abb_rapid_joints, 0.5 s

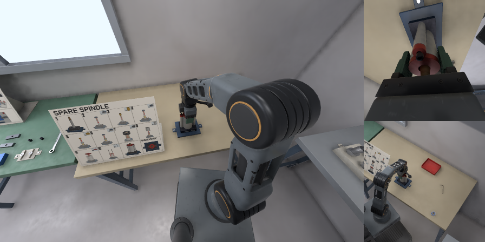R joints -26 13 114 0 54 -80, 416 176 119, 0 0 -100, -96 -28 0, 56. Torso joints 465. Base. Head 5 54. Camera 12 173 633, 58 5 -81, 9 -100 0
MoveAbsJ [-26.3,12.6,113.6,0.1,53.8,-80.1], vmax, fine, tool0;
g_MoveTo 55.8;
Set_torso [464.9];
Set_base [0.0,0.0,0.0];
Set_head [5.2,54.2];

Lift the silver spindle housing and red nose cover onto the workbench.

MoveAbsJ [-26.3,11.6,112.9,0.1,55.4,-80.1], vmax, fine, tool0;
g_MoveTo 44.8;
